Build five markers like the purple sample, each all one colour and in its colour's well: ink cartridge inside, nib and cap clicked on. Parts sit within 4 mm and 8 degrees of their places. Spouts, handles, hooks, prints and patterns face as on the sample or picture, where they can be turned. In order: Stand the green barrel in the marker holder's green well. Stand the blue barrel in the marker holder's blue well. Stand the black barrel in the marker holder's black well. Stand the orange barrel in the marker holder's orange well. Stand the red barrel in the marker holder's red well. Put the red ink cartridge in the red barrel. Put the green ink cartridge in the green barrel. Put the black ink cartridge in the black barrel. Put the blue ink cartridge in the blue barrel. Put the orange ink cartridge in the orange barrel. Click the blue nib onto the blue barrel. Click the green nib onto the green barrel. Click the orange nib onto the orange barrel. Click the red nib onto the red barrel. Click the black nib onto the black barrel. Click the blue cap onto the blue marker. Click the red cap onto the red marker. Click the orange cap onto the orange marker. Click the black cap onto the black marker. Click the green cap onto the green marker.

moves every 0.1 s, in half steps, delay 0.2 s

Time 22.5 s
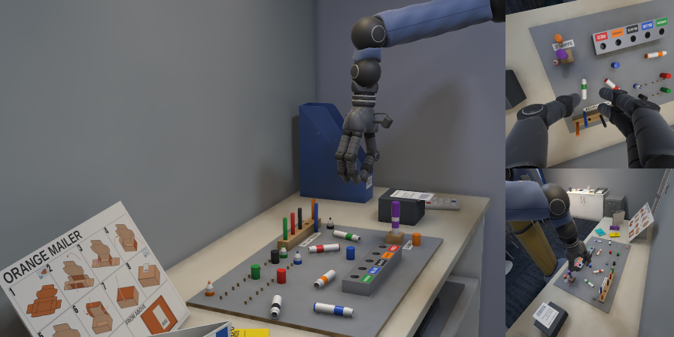C514 R571607661492599490430487430029t500473677i515525678m485525678e676497707

R494490498506496500500e486490497
R494490500504498500500e486488495
R494490500504498500500e488486497
R496492500504498500500e490492497
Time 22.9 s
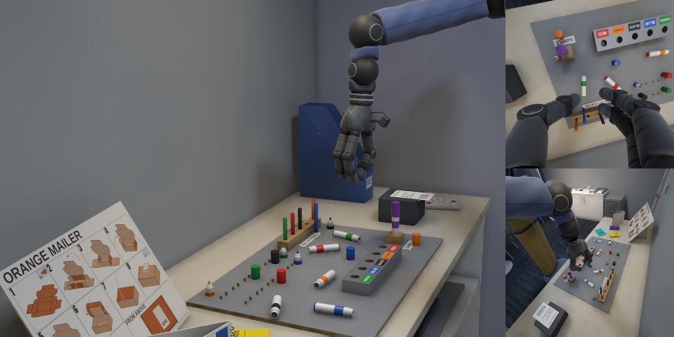C514 R569606661492599493432489428029t500473677i515525678m485525678e673494707

R496490500504498500500e490492497
R498494500e488494495
R498492498504498500500e492494498
R498492500e494494498
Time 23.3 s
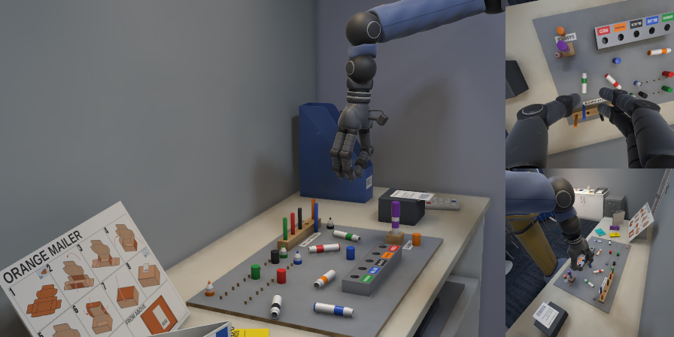C514 R567604662492600496433491427029t500473677i515525678m485525678e670491706

R500492500e496494498
R500492500502500500500
R500494500504498500500
R500494498
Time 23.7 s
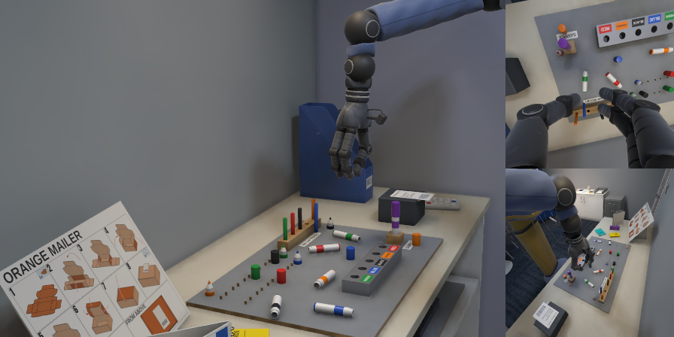C514 R567603662492600497433493426029t500473677i515525678m485525678e669489706

R500494498
R500494498
R500496498502500500500e492494498
R500496498
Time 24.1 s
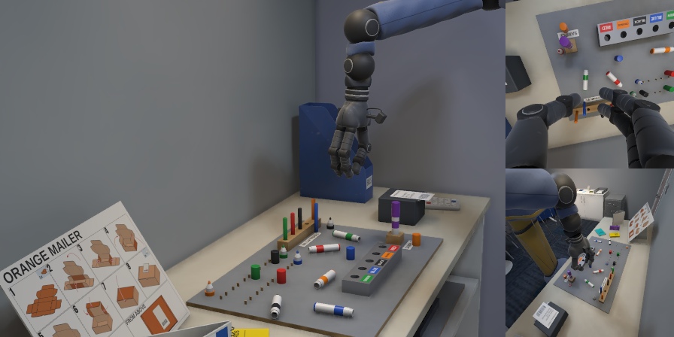C514 R566603663492600499434494425029t500473677i515525678m485525678e668489706

hold
hold
hold
R502488498
